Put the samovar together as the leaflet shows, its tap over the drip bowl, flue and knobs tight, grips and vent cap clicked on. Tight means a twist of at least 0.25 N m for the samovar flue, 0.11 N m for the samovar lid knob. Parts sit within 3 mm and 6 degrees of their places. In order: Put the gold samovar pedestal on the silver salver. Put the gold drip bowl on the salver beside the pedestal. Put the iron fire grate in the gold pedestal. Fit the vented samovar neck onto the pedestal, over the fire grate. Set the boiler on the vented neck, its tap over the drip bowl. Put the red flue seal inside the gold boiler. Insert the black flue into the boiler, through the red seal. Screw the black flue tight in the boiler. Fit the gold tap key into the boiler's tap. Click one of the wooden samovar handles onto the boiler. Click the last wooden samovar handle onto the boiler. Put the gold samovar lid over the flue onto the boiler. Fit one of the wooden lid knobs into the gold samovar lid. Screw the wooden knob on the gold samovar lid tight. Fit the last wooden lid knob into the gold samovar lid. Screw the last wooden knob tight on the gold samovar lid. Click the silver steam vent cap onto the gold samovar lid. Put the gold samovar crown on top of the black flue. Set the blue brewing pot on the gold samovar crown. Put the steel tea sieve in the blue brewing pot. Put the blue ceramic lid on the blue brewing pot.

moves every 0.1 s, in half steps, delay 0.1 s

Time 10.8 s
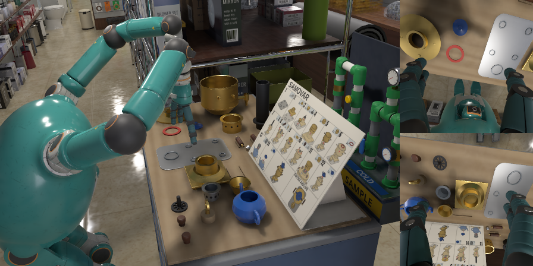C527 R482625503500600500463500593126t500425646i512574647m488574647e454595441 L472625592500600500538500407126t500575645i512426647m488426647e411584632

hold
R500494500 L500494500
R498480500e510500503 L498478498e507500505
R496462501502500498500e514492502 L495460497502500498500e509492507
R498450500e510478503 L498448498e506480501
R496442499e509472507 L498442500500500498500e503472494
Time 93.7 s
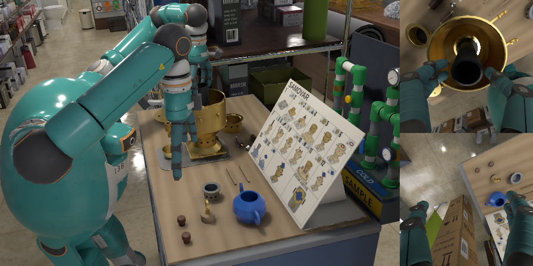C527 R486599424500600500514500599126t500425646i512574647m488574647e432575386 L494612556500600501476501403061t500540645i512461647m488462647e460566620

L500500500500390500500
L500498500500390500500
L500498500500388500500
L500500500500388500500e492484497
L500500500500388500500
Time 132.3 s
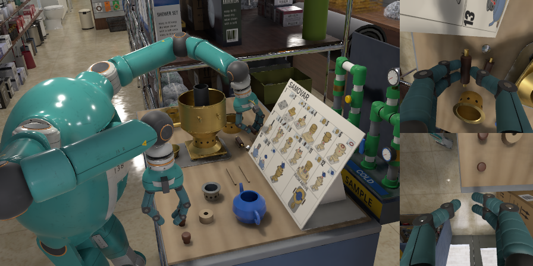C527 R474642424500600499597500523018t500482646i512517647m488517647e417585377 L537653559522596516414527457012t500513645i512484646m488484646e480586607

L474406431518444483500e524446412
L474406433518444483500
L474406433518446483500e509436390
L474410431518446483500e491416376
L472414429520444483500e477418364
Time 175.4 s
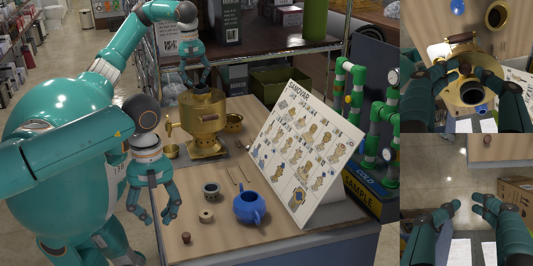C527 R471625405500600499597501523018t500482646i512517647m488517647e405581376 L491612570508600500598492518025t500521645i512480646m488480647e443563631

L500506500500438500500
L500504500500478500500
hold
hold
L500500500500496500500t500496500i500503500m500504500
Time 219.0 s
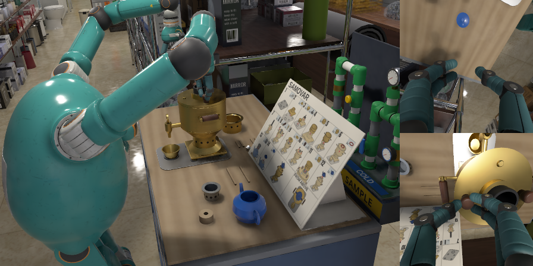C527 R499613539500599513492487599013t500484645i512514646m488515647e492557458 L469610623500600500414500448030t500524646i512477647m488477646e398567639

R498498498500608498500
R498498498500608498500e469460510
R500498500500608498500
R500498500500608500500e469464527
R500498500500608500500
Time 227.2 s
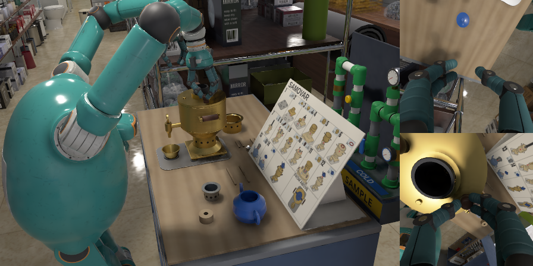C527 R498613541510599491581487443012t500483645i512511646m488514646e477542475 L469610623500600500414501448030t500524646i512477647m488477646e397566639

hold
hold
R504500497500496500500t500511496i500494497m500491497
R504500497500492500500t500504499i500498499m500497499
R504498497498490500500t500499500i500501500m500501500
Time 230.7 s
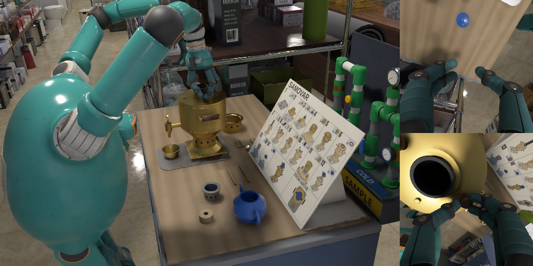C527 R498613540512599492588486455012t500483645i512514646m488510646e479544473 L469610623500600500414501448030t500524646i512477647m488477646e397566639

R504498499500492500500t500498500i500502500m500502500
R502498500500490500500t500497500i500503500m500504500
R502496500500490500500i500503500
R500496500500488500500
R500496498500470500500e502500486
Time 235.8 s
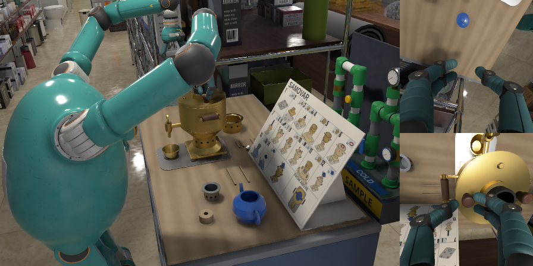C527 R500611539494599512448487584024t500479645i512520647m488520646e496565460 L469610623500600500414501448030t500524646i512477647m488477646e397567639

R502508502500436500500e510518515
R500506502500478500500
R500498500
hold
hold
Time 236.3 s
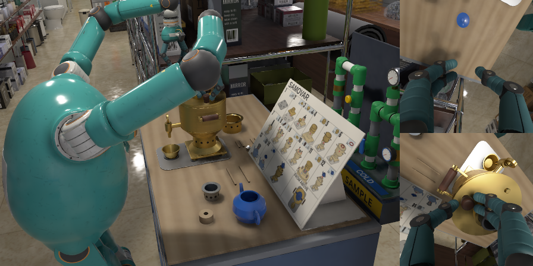C527 R500613539490599509420486558024t500479645i512520647m488520646e498567461 L469610623501600500414501448030t500524646i512477647m488477646e397567639

hold
R500500500500496500500t500504500i500495500m500495500
R500500500500492500500
R500500500500490500500t500504500i500495500m500499500
R500502500500492500500t500504500i500495500m500501500
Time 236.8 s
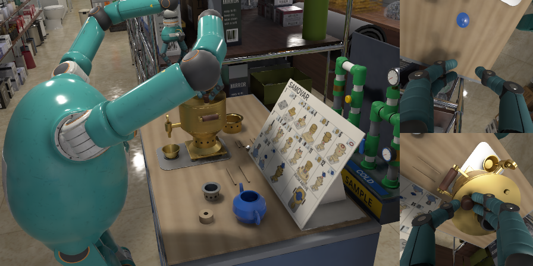C527 R500612539489599508417486555018t500482645i512516647m488518647e498568462 L469610623500600500414501448030t500524646i512477647m488477646e398567639

R500502500500498500500t500504500i500495500
R500500500500506500500t500499500i500495500
R500500500500510500500t500504499i500497499m500496499
R500500500500514500500t500513494i500491495m500489496
R500500500500536500500t500518492i500488494m500486495
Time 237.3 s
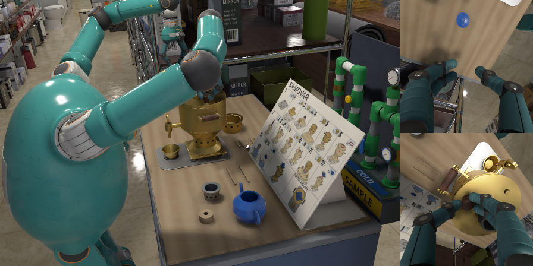C527 R500613539490599509420487559013t500485645i512512646m488518646e498567461 L469610623500600500414501448030t500524646i512477647m488477646e398567639

R498500498500560500500e490482485
R498498498500572500500t500518492i500489495m500485494
R498498500500568500500t500519491i500488495m500482493
R500500500500544500500t500520490i500489495m500478491
R502500502i500496499m500477491
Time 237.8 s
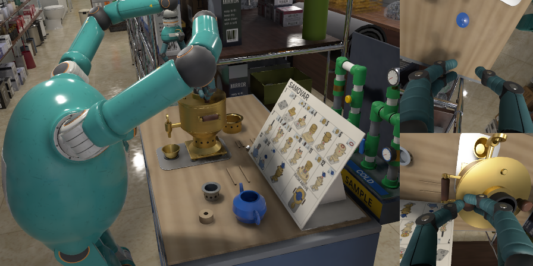C527 R499612539496599513462487592005t500488644i512501641m488519647e496563458 L469610623500600500414501448030t500524646i512477647m488477646e397567639

R502502502t500520489i500500501m500475490
Rt500519490i500495498m500476491
Rt500514493i500496498m500482493
Rt500505498i500499499m500494498
R502500502t500499500i500502500m500501500
Rt500498500i500504501m500502500
R500500502t500497500i500505501m500503500
Rt500496500i500506501m500504500
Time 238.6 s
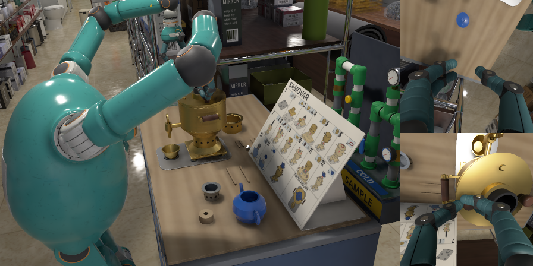C527 R499612539496599513463487592008t500486644i512500640m488522647e496563458 L469610623500600500414501448030t500524646i512477647m488477646e397567639

R500498500t500491501i500520505m500506500
R500486500i500526506m500503500
R500472500i500527506m500499500e490484501
R500466500i500512503m500497500
R500468498i500501501
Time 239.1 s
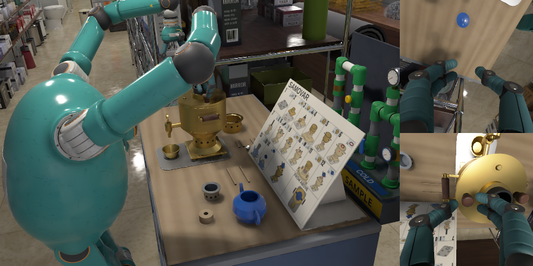C527 R499607539496599513463487592032t500477645i512527647m488525647e494561459 L469610623501600500414501448030t500524646i512477647m488477646e397566639

R500484498t500499501i500496500
R500494500t500499500
hold
hold
R498500502498528500500
R498500502498554500500
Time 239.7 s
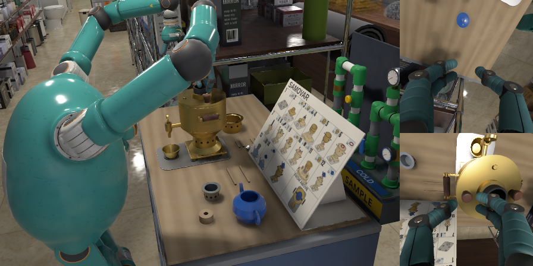C527 R499605539496599513465487593030t500476645i512524647m488523647e493560459 L469610623500600500414501448030t500524646i512477647m488477646e397567639

R498500502496564499500e484476504
R500500502496564501500
R499500504496564501500
R499498504498564500500
R500500502498562500500e481476511
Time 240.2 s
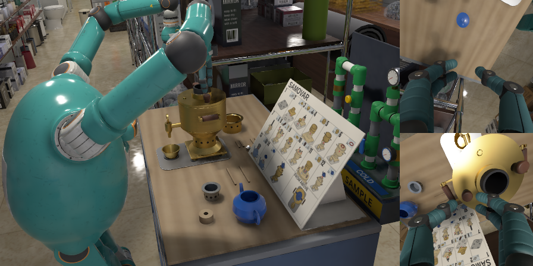C527 R499605540503600509524490597030t500476645i512524647m488523647e490554461 L469610623501600500414501448030t500524646i512477647m488477646e397567639

R500502502496562503500
R501500504498564502500
R501502504498564502500
R500498502498564502500
R500500500498560502500e486484512
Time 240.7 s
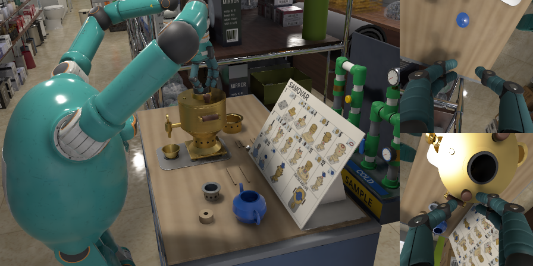C527 R499605540505600504575493566030t500476645i512524647m488523647e486550465 L469610623500600500414500448030t500524646i512477647m488477646e397567639

R500500500498536502500
hold
R500502500500502500500
hold
hold
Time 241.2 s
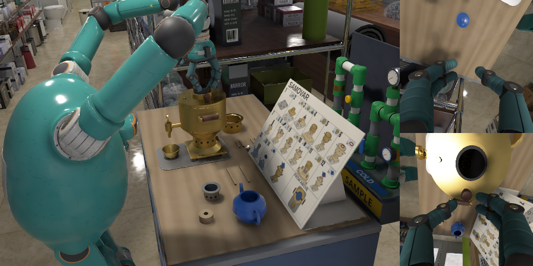C527 R499605540505600502588495547030t500476645i512524647m488523647e485549466 L469610623500600500414500448030t500524646i512477647m488477646e397567639

R500512502500498502500t500504500i500495500m500495500
R500528502i500494500
R500536502t500504500i500494500m500495500
R500532502t500504501i500494500m500495500
R500520500t500504501i500494500m500495500
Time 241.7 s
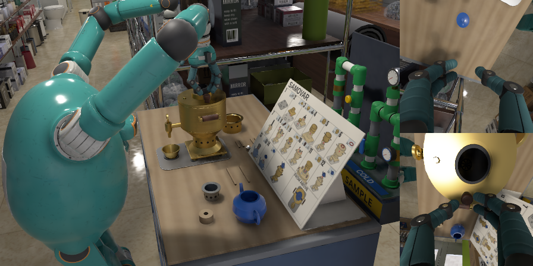C527 R499611541504600502588496548021t500480645i512518647m488518647e487551466 L469610623500600500414500448030t500524646i512477647m488477646e397567639

Rt500505500i500494500m500495500
Rt500501500i500494500m500499500
Rt500505498i500496498m500496498
Rt500511495i500492496m500492496
Rt500516493i500489494m500489495
Ri500489495
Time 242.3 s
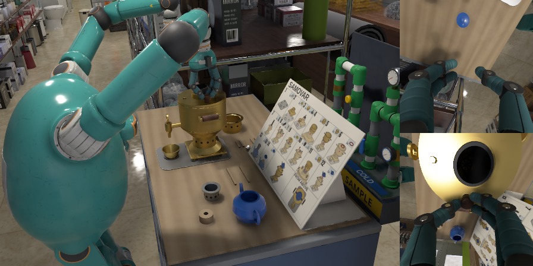C527 R499613541504600502588496548013t500484645i512513647m488515646e487551466 L469610623500600500414500448030t500524646i512477647m488477646e397567639

hold
Rt500517493i500487495m500487496
R500500500500504500500t500521490i500484493m500484494
R498500502500512500500t500522489i500483492m500483493
R498500502500534500500t500523489m500482493e489488508
R498500500500556500500t500523488i500482492m500482492
R500500502500568500500
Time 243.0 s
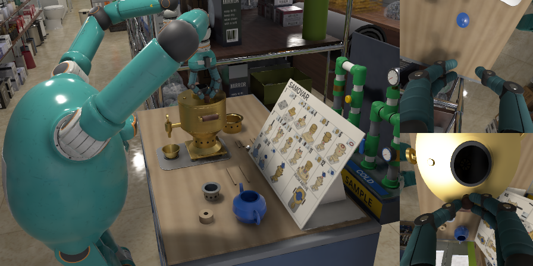C527 R499613541504600501595496531012t500485645i512512646m488514646e485549467 L469610623500600500414501448030t500524646i512477647m488477646e397566639

R502500502500566500500e483482510
R504500499500542500500i500485493m500480491
Ri500488494
hold
hold
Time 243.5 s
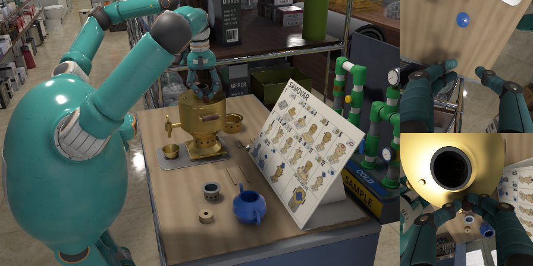C527 R498613541504600499600496495010t500485645i512509645m488516646e483547469 L469610623501600500414501448030t500524646i512477647m488477646e397567639

Rt500518492i500491496m500484494
R506498499t500506498i500497499m500494498
Rt500499500i500501500m500501500
Rt500498500i500502500m500502500
Rt500498500i500504500m500503500
R502498498t500497499i500505500m500504500
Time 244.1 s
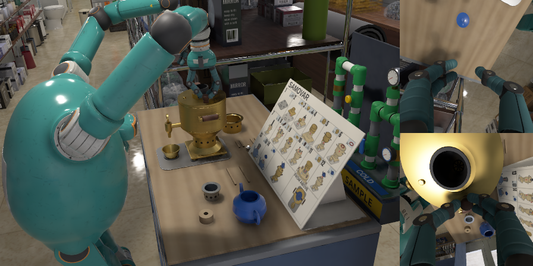C527 R499612541504600499600496494015t500481646i512510645m488517647e483547469 L469610623500600500414501448030t500524646i512477647m488477646e398567639

R500486500t500494500i500513501m500505500
R498472500t500494500i500511501
R496466501t500497500
R496470503
R498482502t500501500
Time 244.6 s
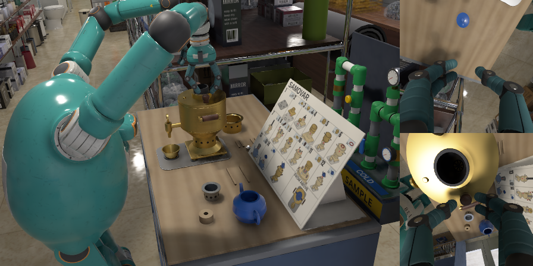C527 R498607541504600500600496494030t500475645i512522646m488522647e481545469 L469610623500600500414501448030t500524646i512477647m488477646e397567639

R500494500
hold
hold
R547500516500488500500t500497500i500503500m500503500
R591500532500476500500e525534545
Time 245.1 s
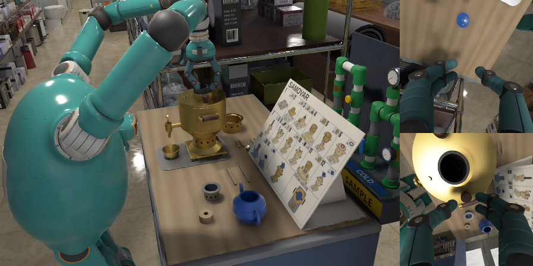C527 R502605542504600500600496498031t500476645i512524646m488523647e483547471 L469610623501600500414501448030t500524646i512477647m488477646e397567639

R610504537500472500500m500503500e525542561 Le500496500
R608502537500470498500
R596504533501470496500
R583530527500472498500
R561552520502472498500
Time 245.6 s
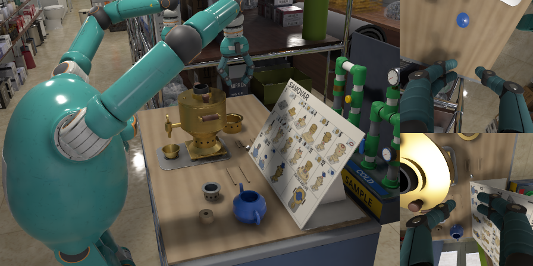C527 R529608551504600501597496525036t500473645i512526647m488526647e489561488 L469610623500600500414500448030t500524646i512477647m488477646e397566639

R538576511502472498500e521538507
R517596504500472498500e521532489
R502606502502472498500e526534480
R500614500502472498500e527538478
R500614498502472498500e526542484
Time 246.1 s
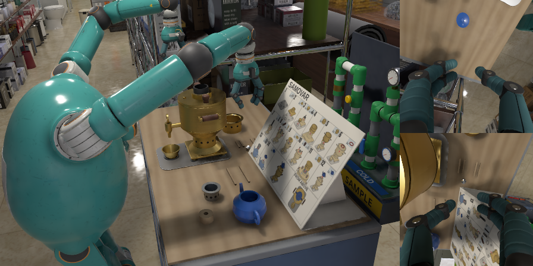C527 R534634553505600503587494549036t500473645i512526647m488526647e495572486 L469610623500600500414501448030t500524646i512477647m488477646e397566639

R500612498500472500500e525548490
R500602500502474500500e520548495
R498598500502480500500e516548500
R500578500502488498500e510536501
R500550498500494500500
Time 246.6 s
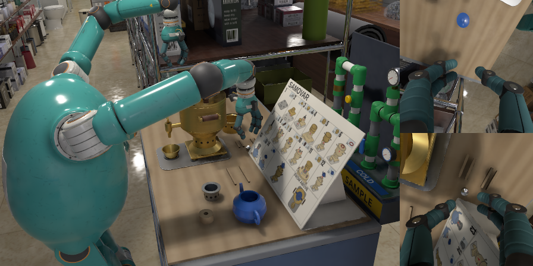C527 R534661553505600505575493566036t500473645i512526647m488526647e500584485 L469610623501600500414501448030t500524646i512477647m488477646e397566639

R500516500
hold
hold
R498516500t500504500i500496500m500496500
R498530500t500505500i500495500m500495500
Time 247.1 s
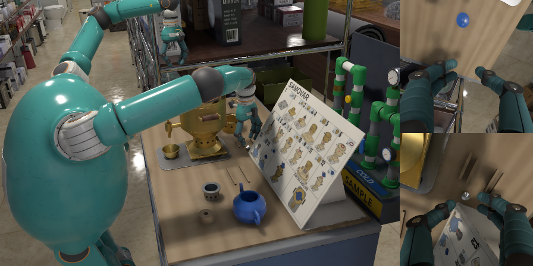C527 R534664553504600505574494567035t500474645i512525647m488525647e501586486 L469610623500600500414501448030t500524646i512477647m488477646e397566639

R498536500i500495500m500495500
R500530500500500498500t500505500i500495500m500495500
R500518500t500504500i500495500m500495500
Rt500504500i500495500m500495500
Rt500504500i500495500m500495500
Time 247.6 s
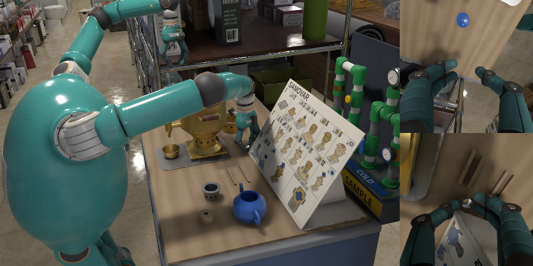C527 R534671553505600504574493567020t500481645i512518647m488518647e501589486 L469610623500600500414501448030t500524646i512477647m488477646e397566639

Rt500504500i500495500m500495500
R500502500t500504500i500495500m500495500
Rt500504500i500495500m500495500
Rt500499500i500495500m500494500
Rt500502499i500498499m500497499
Rt500509496i500494497m500493497
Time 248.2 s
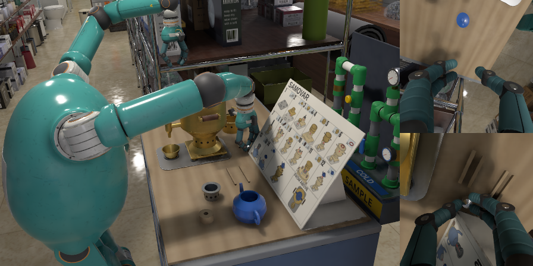C527 R534671553505600504574493567010t500484645i512511647m488511647e501589486 L469610623500600500414501448030t500524646i512477647m488477646e397566639

Rt500516493i500491495m500490495
Rt500517493i500490496m500489495
Ri500490496
R500494502m500488495
R501470504t500514494
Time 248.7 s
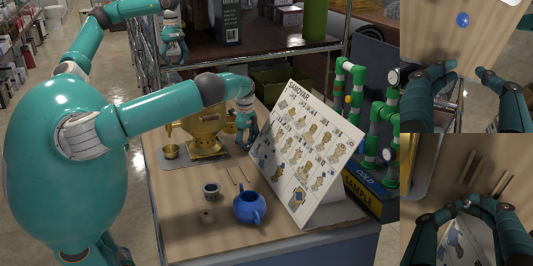C527 R534670553505600504574493567007t500487645i512511646m488511647e501589486 L469610623500600500414500448030t500524646i512477647m488477646e397566639

R499440508
R500416512e487458508
R499404518e482454515
R499394524e479458521
R500390528e476464530
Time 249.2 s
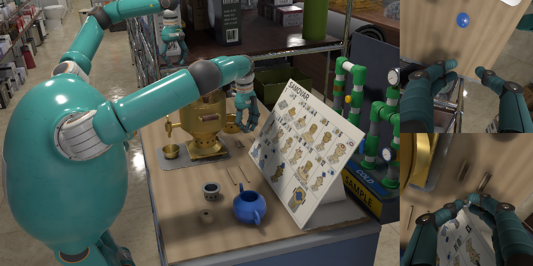C527 R534648557505600505574493567007t500487645i512511646m488511647e498579489 L469610623500600500414500448030t500524646i512477647m488477646e397566639

R500388528e471466536
R498390527e468470543
R498394527
R498400527
R491406521498496498500
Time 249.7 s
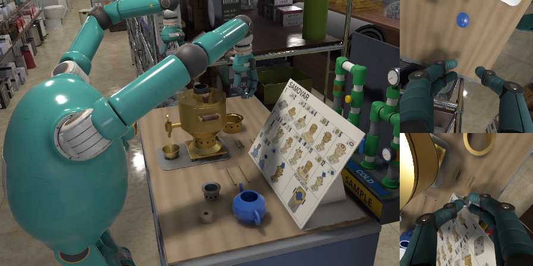C527 R534618564505600505574493567007t500487645i512511646m488511647e488572502 L469610623500600500414500448030t500524646i512477647m488477646e397566639

R476416519498492498500
R463440513500488498500
R454470506500484500500
R453486498500482500500
R445492500500478500500e504458455
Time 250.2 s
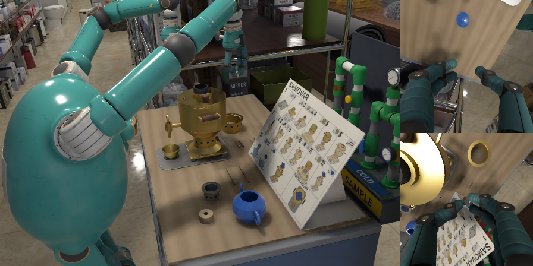C527 R524604567505600505565493576007t500487645i512511646m488511647e484566503 L469610623500600500414500448030t500524646i512477647m488477646e397566639

R421494499500470500500
R395498497500462502500
R384500496500458502500
R386502494500458502500e493468467
R393502489500460502500
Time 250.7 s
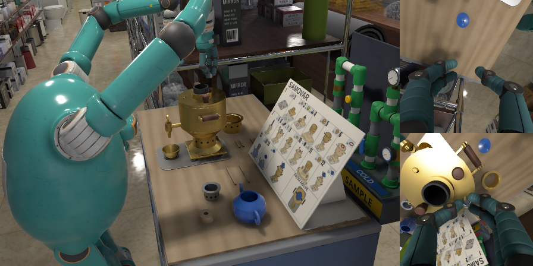C527 R497604567504600507535493593007t500487645i512511646m488511647e483555490 L469610623500600500414500448030t500524646i512477647m488477646e397566639

R406506477500464502500
R431514457500472502500
R459524439498484502500
R483532438498492502500e516498441
R497534450
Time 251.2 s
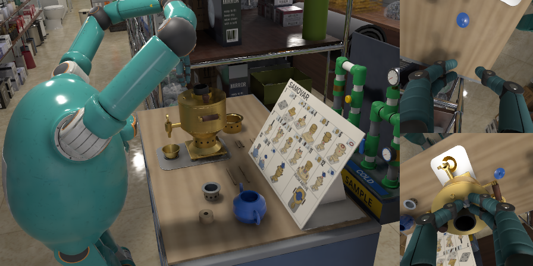C527 R480609555502600507514493599007t500487645i512511646m488511647e486552477 L469610623500600500414500448030t500524646i512477647m488477646e397566639

R500522472
R501510492
hold
hold
R502506498
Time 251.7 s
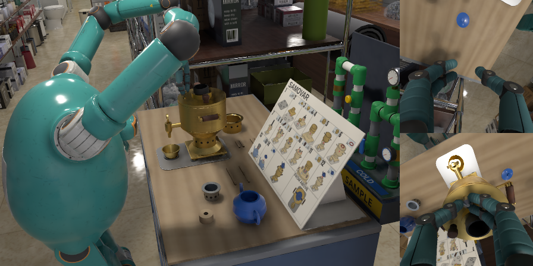C527 R480611551502600507513493599007t500487645i512511646m488511647e487552474 L469610623500600500414500448030t500524646i512477647m488477646e397566639

R503514495502500500500
R502516498
R500512500
R500512500
R500512500m500487494
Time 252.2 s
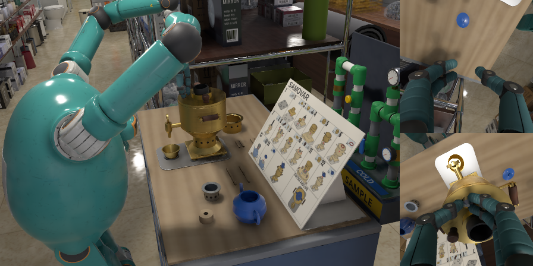C527 R481615551502600507513492599007t500487645i512511646m488511647e488554473 L469610623500600500414501448030t500524646i512477647m488477646e397566639

R500512500
R500512500
R500512502
hold
hold
R500506502
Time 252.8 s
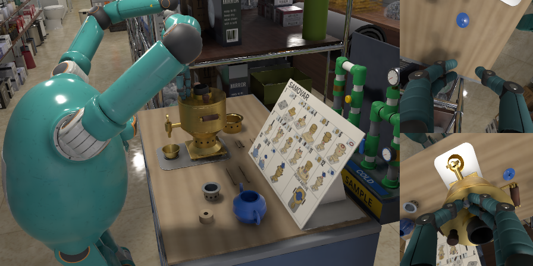C527 R481616551502600508514492599007t500487645i512510646m488511646e488554473 L469610623500600500414500448030t500524646i512477647m488477646e397566639

R500502502
R500498502
R500494502
hold
R500496500
hold
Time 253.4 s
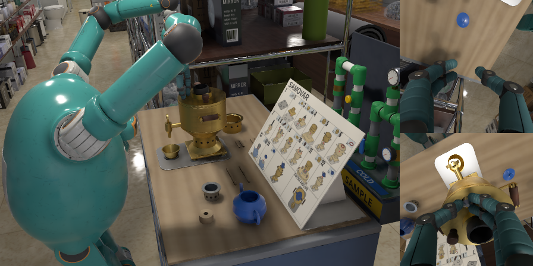C527 R481615551502600507513492599007t500487645i512511646m488511646e488554473 L469610623501600500414501448030t500524646i512477647m488477646e397566639

hold
R500502500t500511495i500492497m500491496
Rt500504499i500497499m500497499
R500502500t500499500i500501500m500501500
Rt500498500i500502500m500502500
Rt500497500i500503500m500503500
R502498500t500496500i500504500m500504500
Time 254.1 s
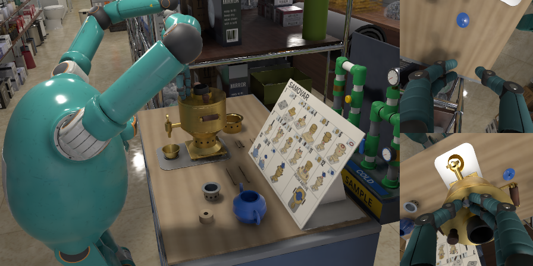C527 R481615551502600508514492599012t500484645i512513646m488514647e488554473 L469610623500600500414501448030t500524646i512477647m488477646e397566639

R500482500t500492500i500510500m500509500
R500464500t500494500i500508500m500507500e490486497
R500454500e485480494
R500458500
R500474500
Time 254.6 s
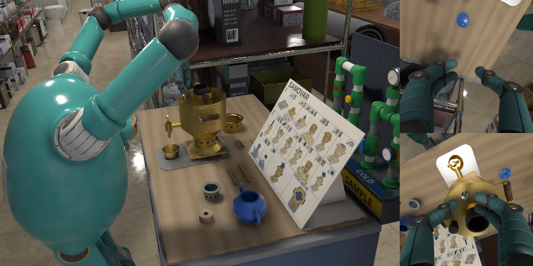C527 R481607551502600508514492599027t500477645i512522646m488522647e486551473 L469610623500600500414500448030t500524646i512477647m488477646e397566639

hold
hold
hold
hold
R515486460 L534526483500496500500t500504500i500496500m500497500
R531474417498500500500 L566552468500490500500t500513500i500488500m500488500
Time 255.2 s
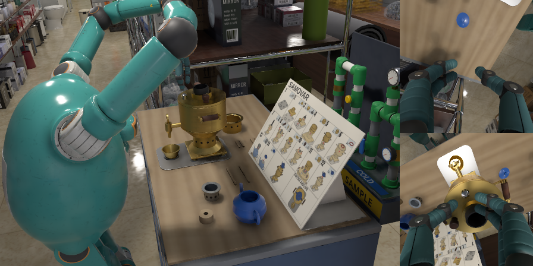C527 R481604548502600507513493599028t500477645i512522646m488522647e486551469 L471612622501600500415501447031t500524646i512476647m488476646e400567639

R542478397498500502500e505502406 L581562458500488502500t500520500i500480500m500480500
R540490399496500503500 L581560458500488500500t500525500i500475500m500475500
R537508402 L578560463500490498500t500526500i500473500m500473500
R535526404496500501500 L576562465500490498500t500522500i500476500m500476500
R537536404496500501500e498528415 L578560463500488498500t500515499i500485499
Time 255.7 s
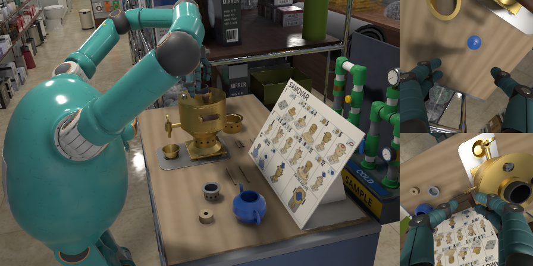C527 R492604520501600505513494599028t500477645i512522646m488522647e488555444 L493629611500600500421500439099t500558646i512442648m488442647e422572632

R537542406496500501500e493528418 L577560461500488500500
R535544406496500501500e491534420 L578560463500490500500
R535546406496500501500e485536423 L578560463502490498500
R535546406496500501500 L572560466502490498500
R535546406496500501500 L564560469500490498500
